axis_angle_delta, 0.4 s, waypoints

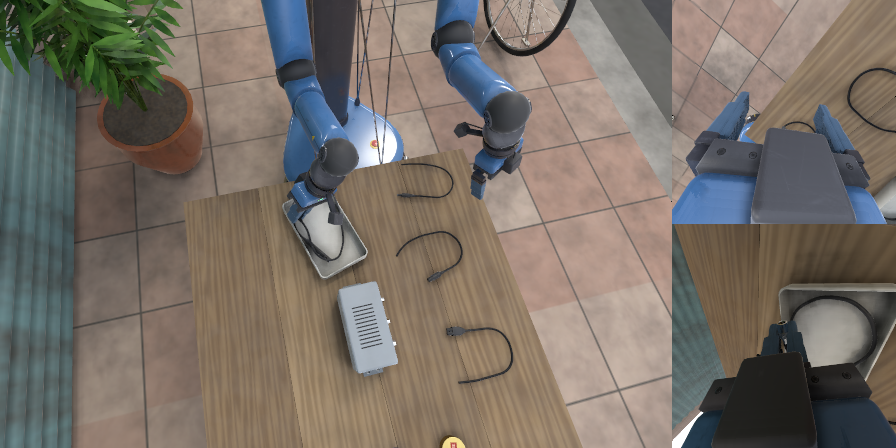R 494 -350 57, 2 -47 -88, -19 86 -46, 13. L 610 110 112, 23 22 -95, 32 -94 -14, 94. Camera 801 -405 852, -29 16 -94, 40 92 3

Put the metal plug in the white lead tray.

right position: -0.5 1.1 -1.9; rotation: 0.54 -0.29 -0.79 6.0; gripper: 0.0
left position: 0.0 0.0 0.0
